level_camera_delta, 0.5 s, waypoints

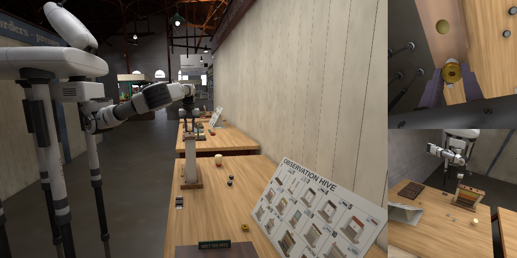R -30 218 1098, 0 99 10, 100 0 5, 27. Base. Camera 560, -1 19 98, 100 3 0

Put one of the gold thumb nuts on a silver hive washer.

R499513500500500500473 B500500500
